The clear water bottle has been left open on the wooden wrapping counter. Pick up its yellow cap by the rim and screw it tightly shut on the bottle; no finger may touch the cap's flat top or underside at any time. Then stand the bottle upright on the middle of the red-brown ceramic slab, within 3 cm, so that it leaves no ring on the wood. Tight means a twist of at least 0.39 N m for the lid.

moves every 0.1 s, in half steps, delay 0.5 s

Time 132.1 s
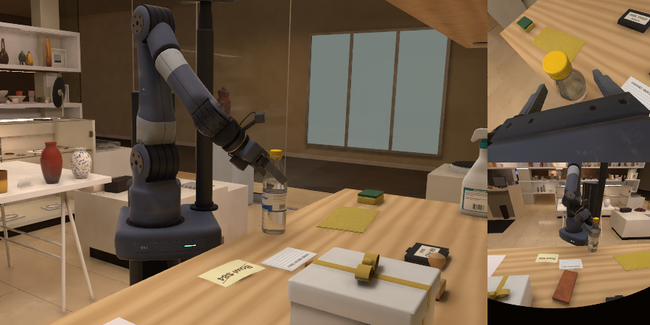C508 R518550541571563532541501409092e436452566

hold
hold
R497500501500500500497
hold
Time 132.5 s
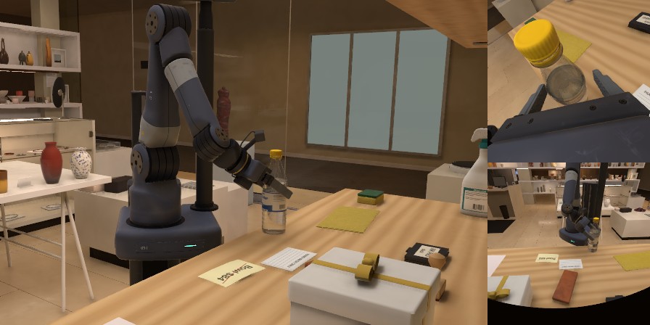C508 R521559542572557538547500412092e448454553

R498500499500500500497
hold
R498500499500500500497
hold
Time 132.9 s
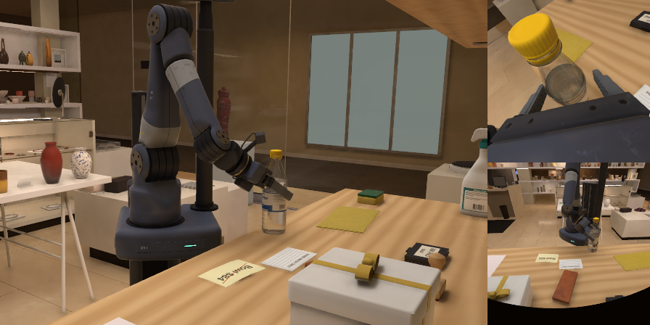C508 R521559542572557539548500412092e449454551

R497498501500500500497
hold
R500500500500500500497
R500500500
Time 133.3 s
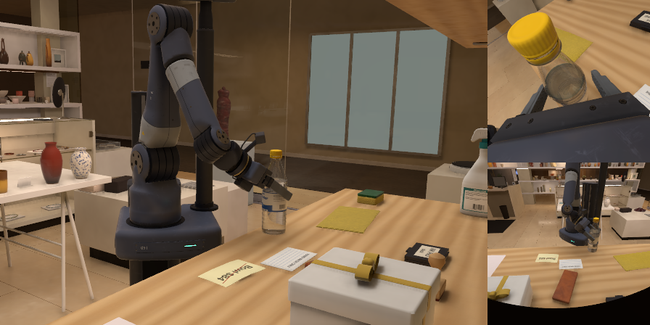C508 R521560542572557539547500412084e449454551

R498500499500500500497
hold
R497500501500500500497
hold
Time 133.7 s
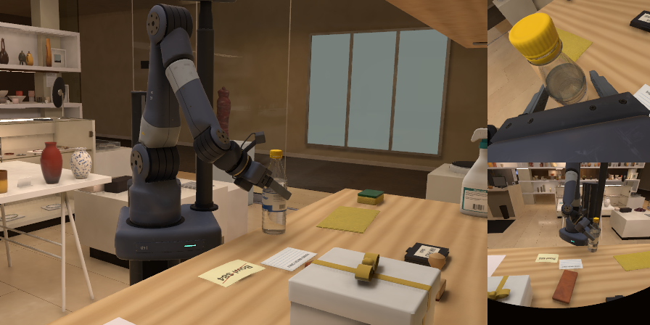C508 R521559542572557539547500412078e449454552

R500498500500500500497
hold
R498498499500500500497
hold
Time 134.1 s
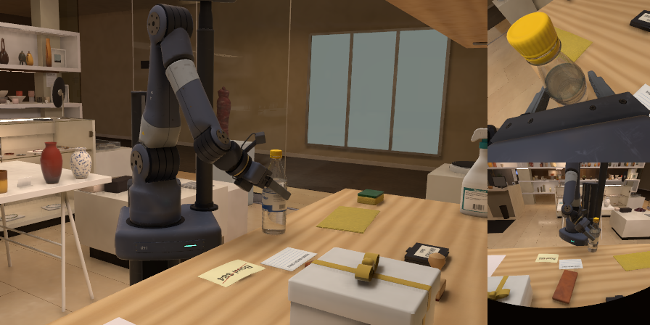C508 R521560542572557539547500412072e449454551

R498500499500500500497
hold
R498500499498500499497
hold
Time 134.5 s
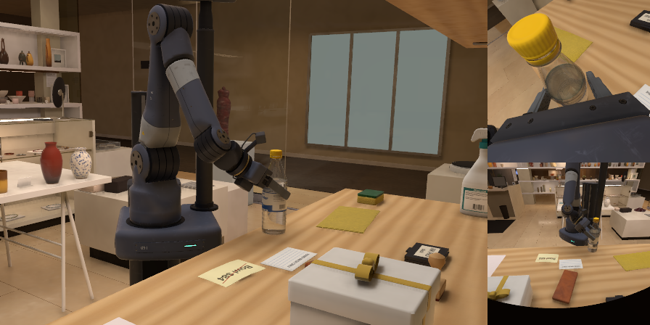C508 R521560542572557539547500412066e449454551

R500498500
R500490500500500500497
R500480496
R505462485501504498500
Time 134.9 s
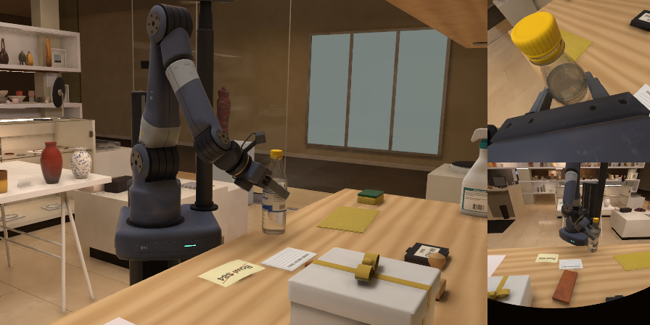C508 R521559542572558539548501412063e449454551

R512448470501510498500
R519444447500516500497
R527450424500522500500
R535464413501526498500
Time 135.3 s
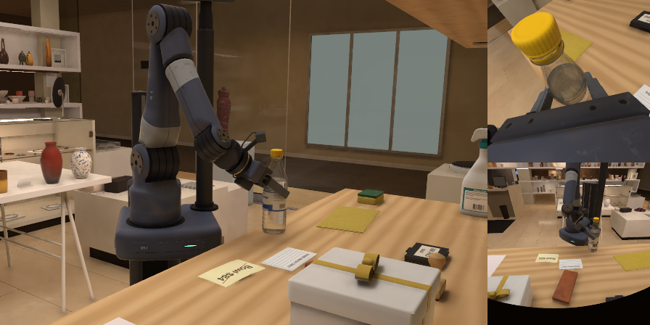C508 R521559542572558539548500412061e449454552

R537476409501526498500
R539482405498528499500
R537486405498528499500
R537490405500528500500
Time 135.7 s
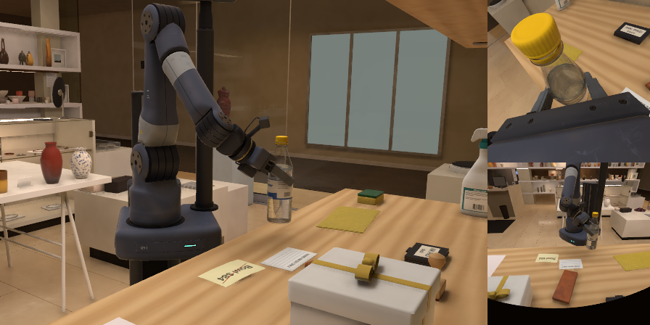C508 R525549533575558532540500408060e444453557

R537494405501528498500
R537496405501528498500
R536500406500528500500
R535504404498530499500
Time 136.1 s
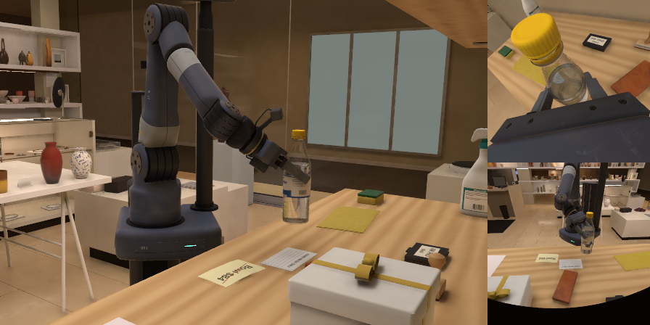C508 R533544513580558517521500402060e447453553

R533508407498528499500
R530514415500526500500
R527518426500522500500
R521524443498518499500
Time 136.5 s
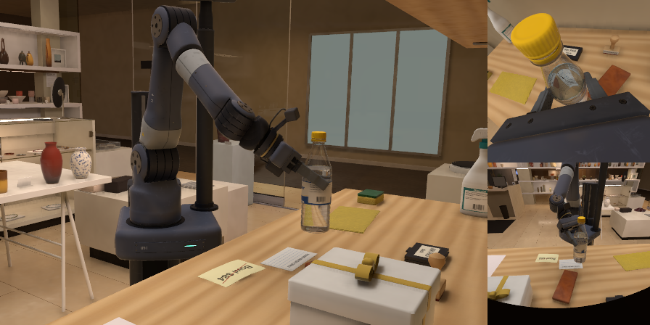C508 R542543493582557501500501400060e453456545

R514528462498512499500
R505524480500506500500
R500514496
R497506501
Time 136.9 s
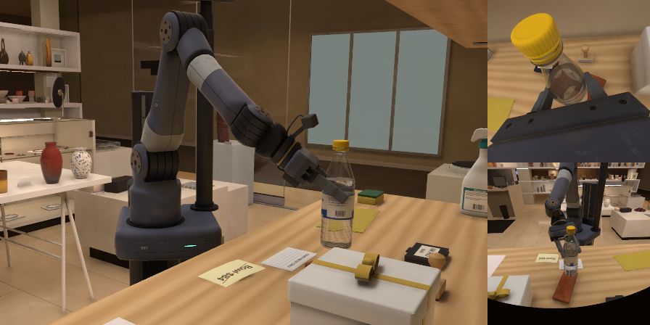C508 R549546473580558484481500402060e460460536

hold
hold
hold
hold
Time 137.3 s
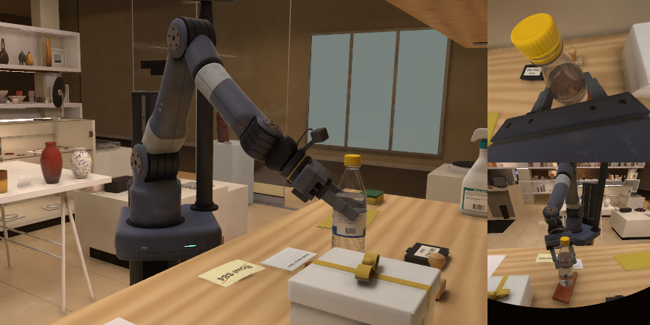C508 R552552465579558478473500404060e465465529

hold
R496500503
R496506503499502497500
R497508501
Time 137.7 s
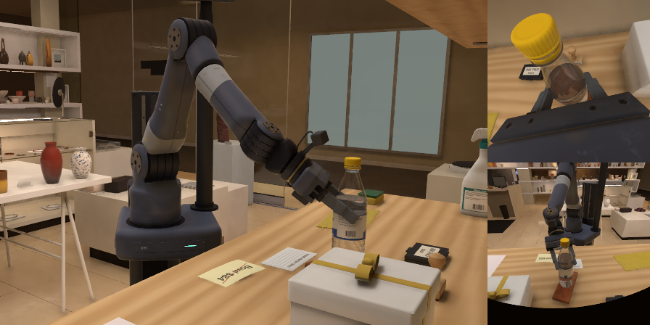C508 R552553465579558478473500404059e466465529

R497508501500500500500
R497506501
R497508501
R497496501
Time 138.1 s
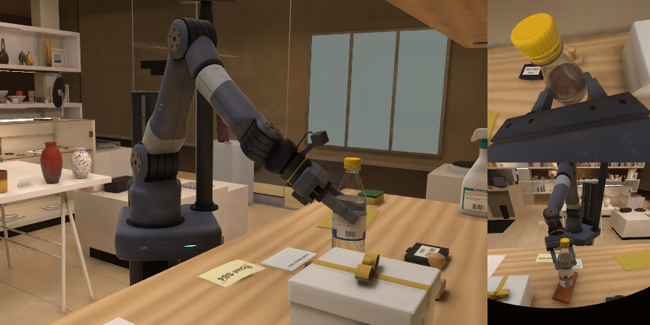C508 R552554466579558478473500404059e466465529

hold
hold
hold
hold
